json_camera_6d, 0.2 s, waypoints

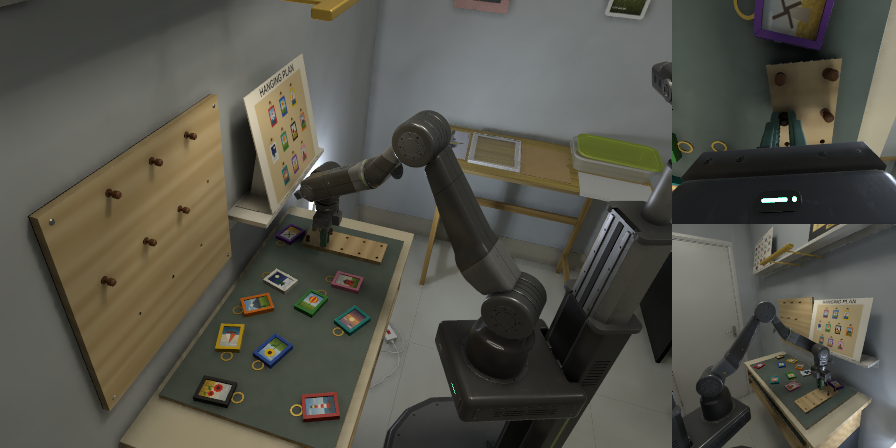R -34 51 1472, -5 80 59, 30 -55 78, 11. Base. Camera 953, 6 -81 -59
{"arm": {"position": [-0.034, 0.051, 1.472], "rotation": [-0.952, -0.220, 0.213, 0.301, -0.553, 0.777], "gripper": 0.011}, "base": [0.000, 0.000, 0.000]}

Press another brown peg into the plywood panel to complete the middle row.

{"arm": {"position": [-0.032, 0.027, 1.455], "rotation": [-0.951, -0.223, 0.213, 0.303, -0.549, 0.779], "gripper": 0.000}, "base": [0.000, 0.000, -0.001]}
